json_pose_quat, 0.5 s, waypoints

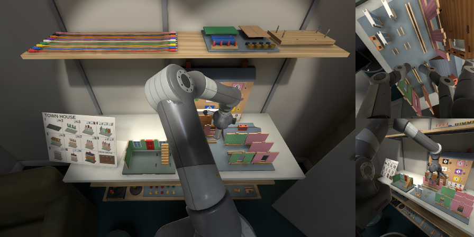R 536 -269 171, 7 -4 -100, 73 -68 8, 18, tips 0 -22 176, 30 122 159, 0 20 178, -30 125 157. Base. Camera 18 133 889, 68 -21 -70, -30 -96 0
{"arm": {"position": [0.536, -0.269, 0.171], "rotation": [0.035, 0.916, 0.398, 0.024], "gripper": 0.018, "thumb": [0.000, -0.022, 0.176], "index": [0.030, 0.122, 0.159], "middle": [0.000, 0.020, 0.178], "ring": [-0.030, 0.125, 0.157]}, "base": [0.000, 0.000, 0.000]}

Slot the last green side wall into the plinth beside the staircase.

{"arm": {"position": [0.538, -0.403, 0.153], "rotation": [0.036, 0.800, 0.598, 0.029], "gripper": 0.019, "index": [0.030, 0.125, 0.156]}}
